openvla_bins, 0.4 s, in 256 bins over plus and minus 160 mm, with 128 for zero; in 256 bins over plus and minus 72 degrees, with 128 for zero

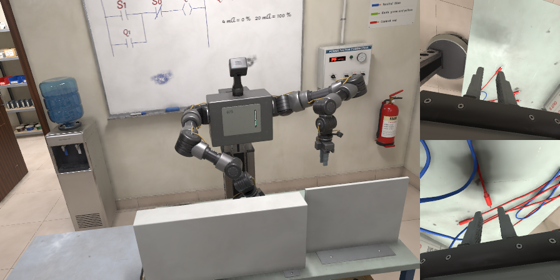R 260 335 1468, 55 71 44, -26 -35 90, 28. L 572 110 1536, 9 92 39, 9 38 -92, 24. Base. Camera 960, -9 -92 -39

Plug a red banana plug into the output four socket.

130 132 130 128 128 128 57 128 128 128 128 128 128 57 128 128 128
